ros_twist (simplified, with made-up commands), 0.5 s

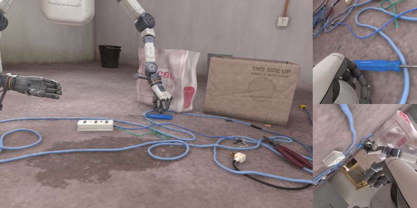R 391 -25 122, 74 67 3, -64 72 -28, 50, tips 15 14 124, 21 79 125, 4 79 125, -12 80 122, -27 82 109. L 287 429 8, 0 0 -100, -90 -44 0, 0, tips 18 -38 105, 19 -51 107, 7 -44 65, -10 -42 57, -22 -41 52. Camera 1246 157 329, -93 25 -26, 24 97 7

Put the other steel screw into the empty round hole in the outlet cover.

right_twist: {linear: {x: 0.000, y: 0.000, z: 0.000}, angular: {x: 0.00, y: 0.00, z: 0.00}}
right_gripper: {position: 0.050}
right_thumb: {thumb_x: 0.000, thumb_y: 0.000, thumb_z: 0.000}
right_index: {index_x: 0.000, index_y: 0.000, index_z: 0.000}
right_middle: {middle_x: 0.000, middle_y: 0.000, middle_z: 0.000}
right_ring: {ring_x: 0.000, ring_y: 0.000, ring_z: 0.000}
right_little: {little_x: 0.000, little_y: 0.000, little_z: 0.000}
left_twist: {linear: {x: -0.002, y: 0.001, z: 0.027}, angular: {x: 0.00, y: 0.00, z: 0.00}}
left_gripper: {position: 0.000}
left_thumb: {thumb_x: 0.000, thumb_y: -0.001, thumb_z: 0.002}
left_index: {index_x: 0.002, index_y: 0.002, index_z: -0.001}
left_middle: {middle_x: 0.000, middle_y: 0.000, middle_z: 0.000}
left_ring: {ring_x: 0.000, ring_y: 0.000, ring_z: 0.000}
left_little: {little_x: 0.000, little_y: 0.000, little_z: 0.000}
